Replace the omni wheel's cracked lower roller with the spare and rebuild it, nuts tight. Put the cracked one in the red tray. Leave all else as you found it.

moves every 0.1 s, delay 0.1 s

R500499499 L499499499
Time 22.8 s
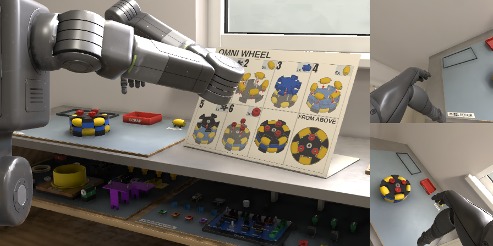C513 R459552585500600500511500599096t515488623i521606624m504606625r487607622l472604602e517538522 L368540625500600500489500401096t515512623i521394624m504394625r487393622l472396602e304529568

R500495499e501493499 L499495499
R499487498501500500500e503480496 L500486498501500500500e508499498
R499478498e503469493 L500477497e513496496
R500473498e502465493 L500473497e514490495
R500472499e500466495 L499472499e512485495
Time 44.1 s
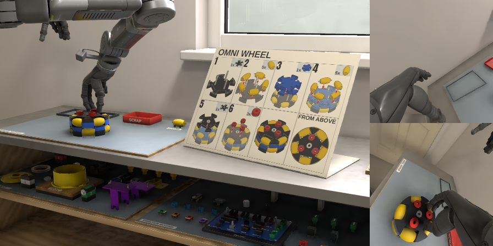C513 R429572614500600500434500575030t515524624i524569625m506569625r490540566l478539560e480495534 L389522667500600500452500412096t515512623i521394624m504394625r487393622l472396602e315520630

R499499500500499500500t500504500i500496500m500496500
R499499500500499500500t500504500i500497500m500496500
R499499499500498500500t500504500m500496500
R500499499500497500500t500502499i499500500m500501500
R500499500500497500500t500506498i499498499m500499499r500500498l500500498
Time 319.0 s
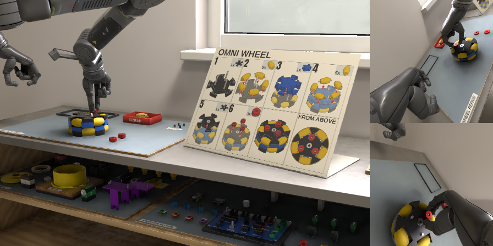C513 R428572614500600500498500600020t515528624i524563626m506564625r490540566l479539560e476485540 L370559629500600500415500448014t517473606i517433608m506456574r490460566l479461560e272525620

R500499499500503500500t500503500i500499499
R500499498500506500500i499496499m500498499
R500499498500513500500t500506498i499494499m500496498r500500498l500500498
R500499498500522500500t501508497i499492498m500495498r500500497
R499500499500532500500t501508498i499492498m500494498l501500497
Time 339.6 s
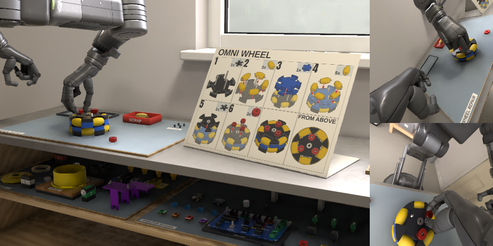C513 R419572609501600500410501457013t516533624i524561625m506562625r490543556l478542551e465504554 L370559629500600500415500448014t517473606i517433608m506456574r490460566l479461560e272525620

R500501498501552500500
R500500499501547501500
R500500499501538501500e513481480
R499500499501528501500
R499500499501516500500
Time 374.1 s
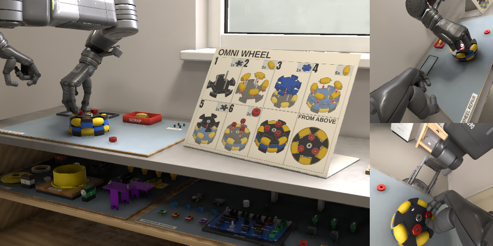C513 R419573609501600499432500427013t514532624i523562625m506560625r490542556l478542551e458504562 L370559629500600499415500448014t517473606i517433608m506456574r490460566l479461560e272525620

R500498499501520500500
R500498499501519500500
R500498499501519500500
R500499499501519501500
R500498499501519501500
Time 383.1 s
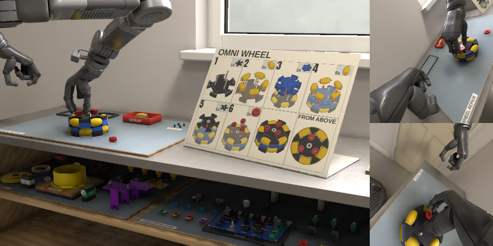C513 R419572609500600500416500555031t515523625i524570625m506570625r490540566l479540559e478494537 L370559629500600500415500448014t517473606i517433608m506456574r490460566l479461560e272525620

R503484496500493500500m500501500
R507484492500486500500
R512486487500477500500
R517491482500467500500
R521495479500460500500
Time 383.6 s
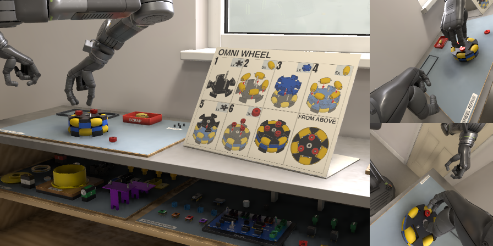C513 R422565605500600500405500531033t515523625i524571625m506571625r490540566l478540559e480495534 L370559629500600500415500448014t517473606i517433608m506456574r490460566l479461560e272525620

R522499478500456500500
R522500477500454500500
R522499477499454500500
R522499477499455499500
R523499477499454499500
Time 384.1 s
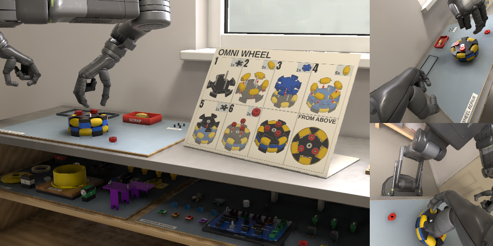C513 R434565593499600501412500453033t515523625i524571625m506571625r490540566l478540559e478499537 L371559630500600500415500448014t517473606i517433608m506456574r490460566l479461560e272525620

R523499477499455499500
R522501477500454499500e496492508
R520504479500454499500
R516509483500454499500
R512515488500454498500e494491510
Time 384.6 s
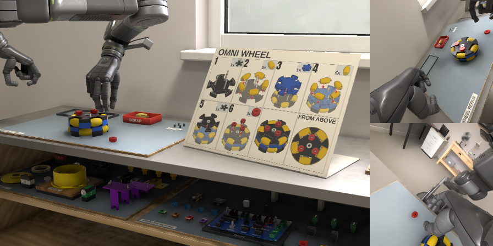C513 R445566582499600501475500403033t515523625i524571625m506571625r490540566l478540559e476496540 L370559629500600500415500448014t517473606i517433608m506456574r490460566l479461560e272525620

R507520493500457498500e491491514
R503522497499461499500
R500519499499471500500
R500513499500481500500
R500506499501489499500
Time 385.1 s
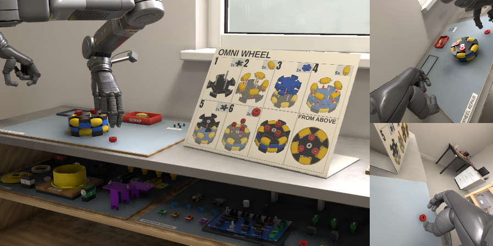C513 R448576580500600500540500408033t515523625i524571625m506571625r490540566l478540559e473495545 L370559630500600500415500448014t517473606i517433608m506456574r490460566l479461560e272525620

hold
R500500499500499500500
hold
hold
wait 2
R499499499500499500500
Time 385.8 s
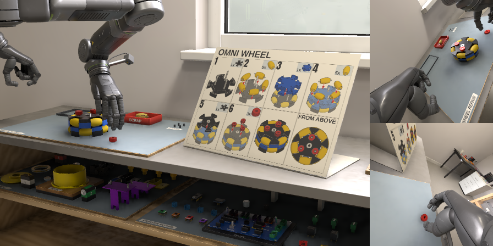C513 R448577580500600500546500411033t515523625i524571625m506571625r490540566l478540559e473496546 L370559629500600500415500448014t517473606i517433608m506456574r490460566l479461560e272525620

hold
R500499499
hold
R500502498
R498508497
R498515497
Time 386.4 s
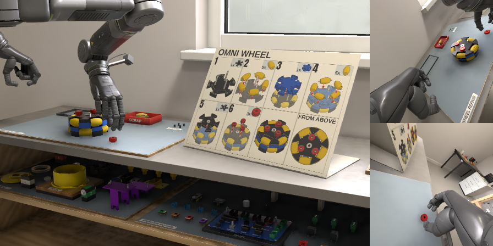C513 R448578580500600500547500412033t515523625i524571625m506571625r490540566l478540559e473496546 L370559629500600500415500448014t517473606i517433608m506456574r490460566l479461560e272525620

R498519498
R499517499
R500511499
R500505499
hold
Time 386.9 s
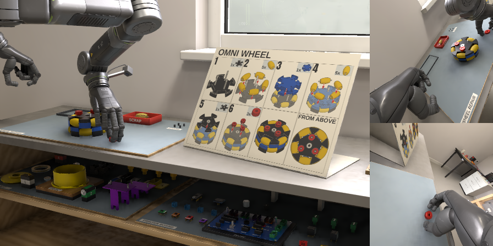C513 R447586579500600500547500412033t515523625i524571625m506571625r490540566l478540559e472501547 L370559630500600500415500448014t517473606i517433608m506456574r490460566l479461560e272525620

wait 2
Rt500506500i500495500m500495500
Ri500490500
Rt500505500i500495500m500495500
Rt500505500i499495500m500495500
Rt500504500m500495500
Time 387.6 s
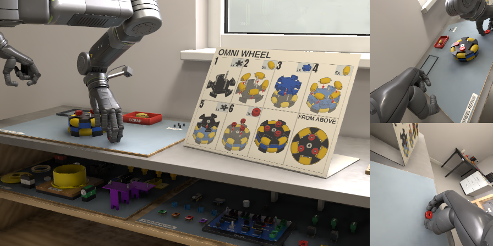C513 R447586579500600500547500412021t515528625i524564625m506566625r490540566l478540559e471501547 L370559630500600500415500448014t517473606i517433608m506456574r490460566l479461560e272525620

Rt500504499i499497499m500498499
Rt501509497i499495498m500497498r500501498l501500498
Rt501511496i499493498m500496498r500500497
Rr500500497l501500497
Rt501510497i499492498r500500497
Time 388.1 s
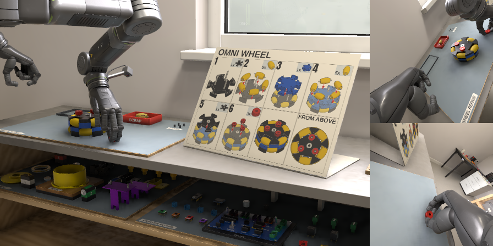C513 R447586579500600500547500412014t515533624i523562625m507562624r490541564l479540558e471501547 L370559629500600500415500448014t517473606i517433608m506456574r490460566l479461560e272525620

Rm499496498r500500497l500500498
Rr500500497l500500498
Rt502510497r500500497l500501498
Rt502511497l500501498
R500497499r500501497l500501498
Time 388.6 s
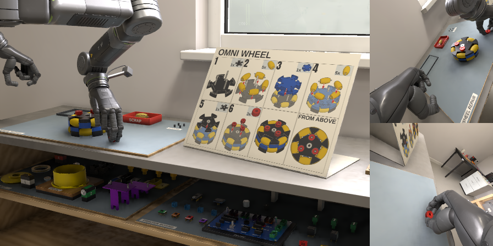C513 R447586579500600500547500412014t514533624i524562625m506561624r490540560l479540554e471501547 L370559629500600500415500448014t517473606i517433608m506456574r490460566l479461560e272525620

R500491499l500501498
R500481499t502512497i499492498l500501498
R500478499r499501499
R500480499
R500486499
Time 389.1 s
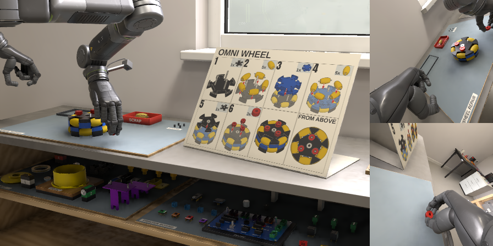C513 R447580579500600500547500412013t515533624i524561625m506561624r490541557l478542551e473498546 L370559629500600500415500448014t517473606i517433608m506456574r490460566l479461560e272525620

R501491500t501511497m500496499r500502499
R500496499
hold
hold
hold
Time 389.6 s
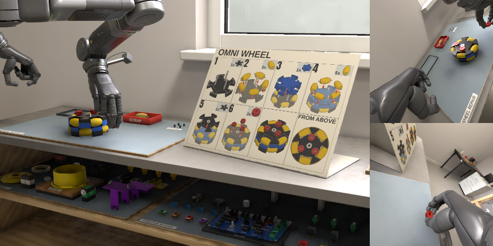C513 R447577579500600500547500412013t515533624i524561626m506561624r490543556l478542551e473496545 L370559629500600500415500448014t517473606i517433608m506456574r490460566l479461560e272525620

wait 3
R500494499
R500489499
R500481500500498500500
R499477501500494500500e499483501
R496479504500484500500e494473506
R493486506500473500500e491475509
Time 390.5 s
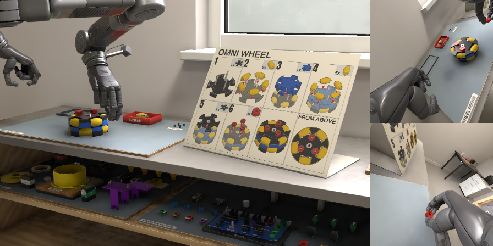C513 R447570580500600500550500414013t515533624i524561626m506561624r490543556l478542551e473491545 L371559629500600500415500448014t517473606i517433608m506456574r490460566l479461560e272525620

R491492509500463500500e491482509
R490497510500457500500
R490499510500455500500
R490499510500455500500
R490499510500455500500
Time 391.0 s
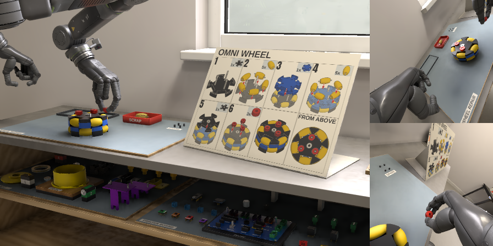C513 R443566585500600500593500463013t515533624i524561626m506561624r490543556l478542551e470482549 L370559630500600499415500448014t517473606i517433608m506456574r490460566l479461560e272525620

R490498510501455500500
R490498510501455500500t500510497i498491497
R490499510500455500500
R490499510500455500500
R490499510500455501500e517503473
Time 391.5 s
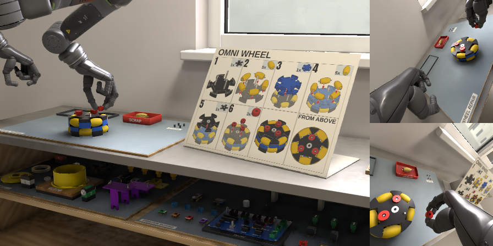C513 R437566591500600499590500544013t514533624i524561625m505561624r490543556l478542551e472478544 L370559630500600500415500448014t517473606i517433608m506456574r490460566l479461560e272525620

R490499510501455501500e521512467
R490500510501455501500e521517465
R491499510501456501500e517514468
R491499510500456500500e514514472 Le500501501
R491499510500457501500e510511478
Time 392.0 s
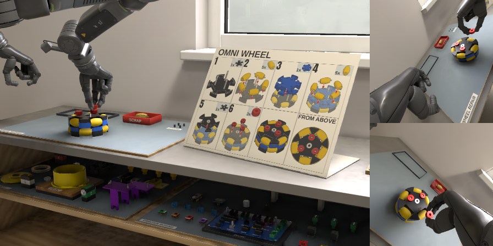C513 R432566596500600499529500596013t514533624i524561625m505561624r490543556l478542551e480482530 L371559629500600500415500448014t517473606i517433608m506456574r490460566l479461560e272525620

R492497511501461501500e504497489
R494500507501472501500e501495497
R496498505501483501500e501498498
R498498502500491501500
hold
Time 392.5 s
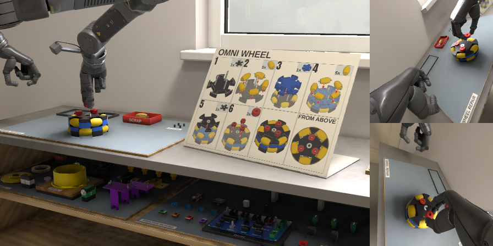C513 R428566601501600500470500595013t514533624i524561625m505561624r490543556l478542551e482483525 L370559630500600500415500448014t517473606i517433608m506456574r490460566l479461560e272524620

R500500499500499500500
hold
hold
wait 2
R500504500
R500509501
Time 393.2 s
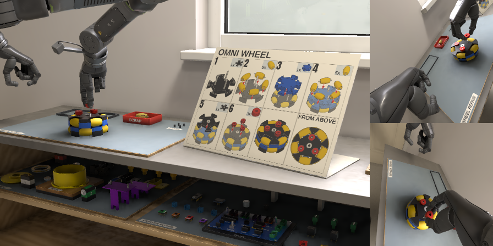C513 R428566601500600500466500594013t514533624i524561625m505561624r490543556l478542551e482482525 L371559629500600500415500448014t517473606i517433608m506456574r490460566l479461560e272524620

R499510501
R499508500
R500506499
R500504499
hold
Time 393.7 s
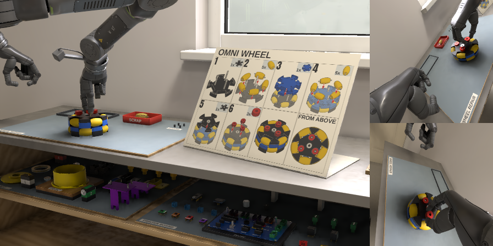C513 R428571602500600500466500594013t514533624i524561625m505561624r490543556l478542551e482486527 L371559630500600500415500448014t517473606i517433608m506456574r490460566l479461560e272524620

hold
Rt502511497m501496499
hold
hold
R500500499500501500500
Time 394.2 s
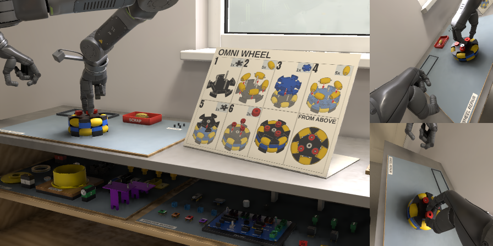C513 R428572602500600500466500594013t514533624i524561625m506561625r490543556l478542551e482487527 L371559629500600500415500448014t517473606i517433608m506456574r490460566l479461560e272524620

R500501499500502500500t502510497m500497498
R499501499500504500500
R499500499500507500500t502509497i499493497m500498499
R499500499500514500500t502511497i499493497m500497499
R499500499500523500500i498493497
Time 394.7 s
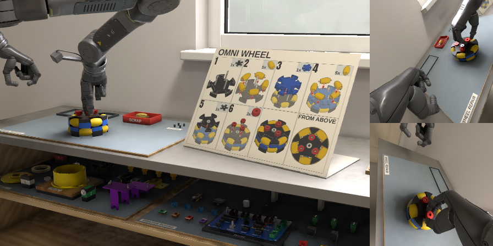C513 R428572602500600500475500597013t514532624i524560625m506561624r490543556l478542551e483489527 L371559629500600500415500448014t517473606i517433608m506456574r490460566l479461560e272524620

R499500499500533500500t503512497m500496499
R499500499500541500500
R499500499500549500500e486518532
R499500500500555499500
R499500500500556499500
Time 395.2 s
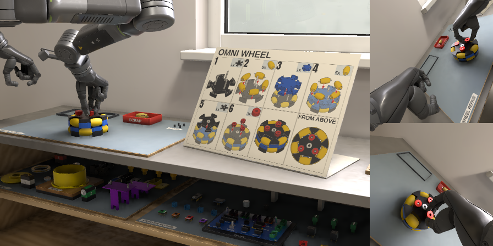C513 R427572602499600500543500590013t514533624i523561625m506561625r490543556l478542551e480499533 L371559629500600500415500448014t517473606i517433608m506456574r490460566l479461560e272525620

R499500500500557499500
R499500500500557499500e468507542
R499500500499557500500e466487542
R499500500499556499500e465474539
R499500500499557499500e468472532
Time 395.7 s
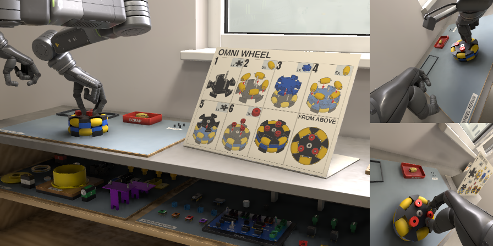C513 R428572602499600500600501509013t514533624i523561625m506561625r490543556l478542551e465503555 L371559629500600500415500448014t517473606i517433608m506456574r490460566l479461560e272525620

R500500500500557500500e474485523
R500500500500557500500e482496514
R500500500500557500500e488502509
R500500500500557500500t504511497m500495498
R501500500500557501500
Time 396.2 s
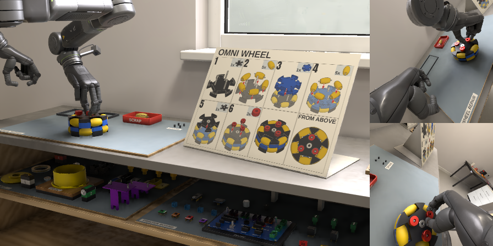C513 R428572602501600500559500419013t514533624i523561625m506562625r490543556l478542551e453496565 L370559630500600500415500448014t517473606i517433608m506456574r490460566l479461560e272525620

R501500499501556501500
R501500499501557500500
R501500499500557500500
R501500499500557501500
R501500499501557501500
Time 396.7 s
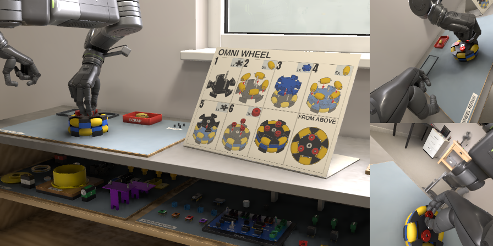C513 R428572602501600500461500408013t516533624i523561625m506561624r490543556l478542551e459502561 L370559630500600500415500448014t517473606i517433608m506456574r490460566l479461560e272525620

R501500498501557501500
R501500498501557500500
R501500498501557500500
R500500498501556501500
R500500498501553501500t501511496
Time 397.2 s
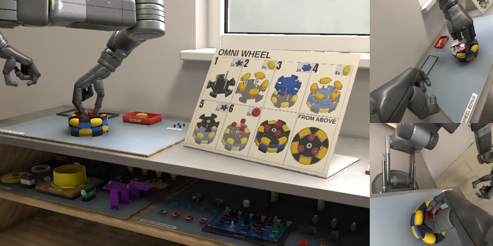C513 R428573602501600500401501486013t516533624i523561625m506561624r490543556l478542551e475504542 L370559630500600499415500448014t517473606i517433608m506456574r490460566l479461560e272525620

R500500498501547501500
R499500499501538501500
R499500499501528501500
R499500499500516500500
hold
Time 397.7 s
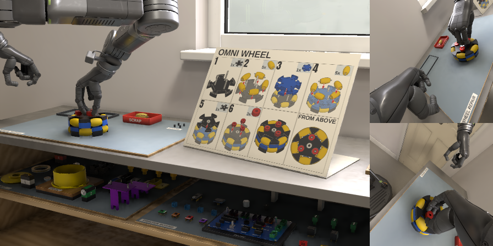C513 R428573601500600500415500553013t515532624i523561625m506561624r490543556l478542551e483500526 L371559629500600500415500448014t517473606i517433608m506456574r490460566l479461560e272525620

hold
hold
Rt501506498i500496499m500498499
R500499500500499500500t500501500i500499500m500499500
R500498500500498500500t500499500i500501500m500501500
R500498500501497500500t500499500i499502500m500502500
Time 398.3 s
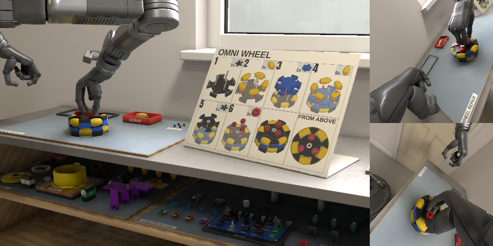C513 R428573602500600500416500554015t515531624i524561625m506561624r490543556l478542551e483499526 L371559629500600500415500448014t517473606i517433608m506456574r490460566l479461560e272525620

R500497500501496500500t500498500i499502500m500503500
R500497500500493500500t500498500i500503500m500503500
R499497500500486500500t500495500i500506500m500506500r500498504l500499503
R499498499500477500500t500495500i501506500
R500498499500467500500m500504501r500498507l501498506
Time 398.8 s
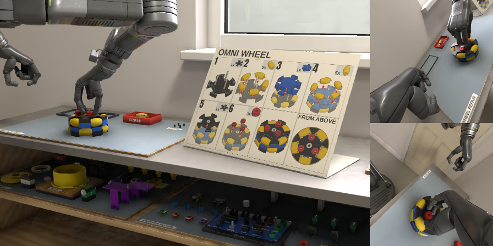C513 R428572602500600500408500539025t515527624i523567625m506567624r490542558l478541552e482501528 L371559629500600500415500448014t517473606i517433608m506456574r490460566l479461560e272525620

R500498499500459500500r500500504
R500498500500451500500r500500504l500500503
R500498500500446499500l500500502
R499498500500444499500r500500502e470498545
R499498500500443499500
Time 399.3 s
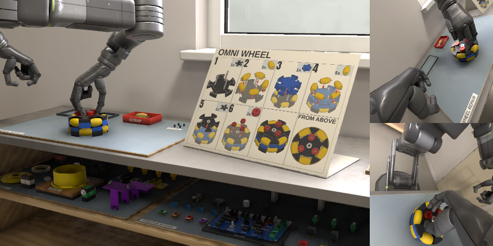C513 R428571602500600501409500458030t514524624i524570625m506570625r490541564l478540558e474505543 L371559630500600500415500448014t517473606i517433608m506456574r490460566l479461560e272525620

R499499499500444499500r500499501l500500501
R500499499500443499500r500499501
R500499499500444499500e472489528
R500499500500443499500e475480523
R500499499500444499500
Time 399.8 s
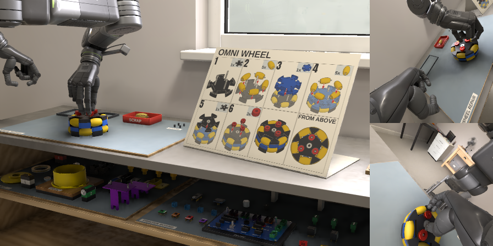C513 R427571602499600500489500401030t514524624i524570625m506570625r490540566l478539559e459502561 L370559630500600500415500448014t517473606i517433608m506456574r490460566l479461560e272525620

R501499499500444499500
R501499499500443499500
R500499499500444499500e496480502
R500499498500444500500
R500498498500444500500
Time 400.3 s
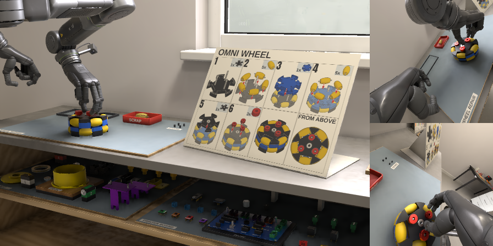C513 R428571602500600500580500440030t514524624i524570625m506570625r490540566l478539559e453493565 L370559630500600500415500448014t517473606i517433608m506456574r490460566l479461560e272525620

R500499498500444500500
R500500498500444500500e518488484
R501500498500445500500
R501500498500444500500
R501499499501444500500
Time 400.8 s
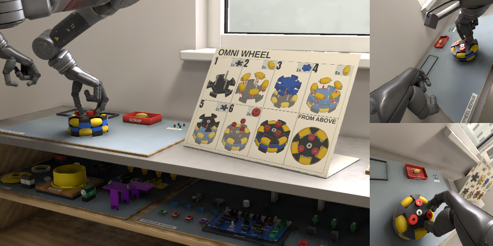C513 R428572602500600500593500538030t514524624i524570625m506570625r490540566l478539559e461484559 L370559630500600499415500448014t517473606i517433608m506456574r490460566l479461560e272525620

R500500498500444501500e530494462
R500500498500444501500e537511451
R501500499501445501500e536517447
R502501499501448501500e528515453
R502500500501454500500e518508465
